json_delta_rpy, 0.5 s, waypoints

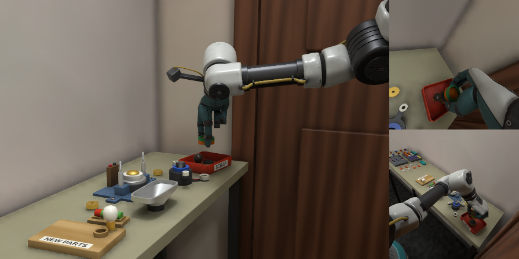R 372 -624 77, 0 0 -100, 8 -100 0, 36, tips 15 21 124, 24 71 126, 6 72 125, -10 43 56, -22 42 51. Base. Camera 412 359 284, -1 -98 -18, -100 1 0

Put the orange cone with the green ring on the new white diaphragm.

{"arm": {"position": {"x": 27.7, "y": 29.6, "z": 24.3}, "rotation": {"roll": 0.0, "pitch": 0.1, "yaw": 21.3}, "grip": 0.22, "thumb": {"thumb_x": 0.7, "thumb_y": 10.2, "thumb_z": -1.4}, "index": {"index_x": -0.7, "index_y": -5.8, "index_z": -1.0}, "middle": {"middle_x": -0.1, "middle_y": -4.2, "middle_z": -1.2}, "ring": {"ring_x": -0.1, "ring_y": 0.7, "ring_z": -0.4}, "little": {"little_x": 0.4, "little_y": 0.0, "little_z": 0.0}}, "base": {"forward": -0.1, "left": 0.1, "turn_left": 0.0}}
